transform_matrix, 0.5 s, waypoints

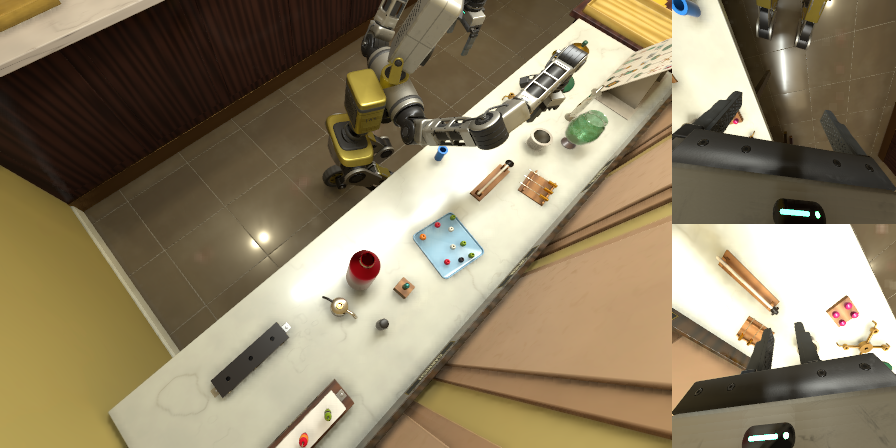R 389 -324 1092, 4 -3 -100, 10 99 -3, 30. L 279 27 1124, 0 0 -100, 0 100 0, 110. Base. Camera -476 -832 1905, 14 35 -92, 96 -29 4
right matrix: -0.994 0.102 0.038 0.389 0.101 0.994 -0.034 -0.324 -0.042 -0.030 -0.999 1.092; gripper: 0.030
left matrix: -1.000 0.000 0.001 0.279 0.000 1.000 -0.001 0.027 -0.001 -0.001 -1.000 1.124; gripper: 0.110
base: 0.000 0.000 0.000

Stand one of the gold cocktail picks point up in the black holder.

right matrix: -0.764 0.595 0.252 0.440 0.556 0.804 -0.211 -0.436 -0.328 -0.021 -0.944 0.986; gripper: 0.023
left matrix: -1.000 0.000 0.001 0.278 0.000 1.000 -0.001 0.027 -0.001 -0.001 -1.000 1.124
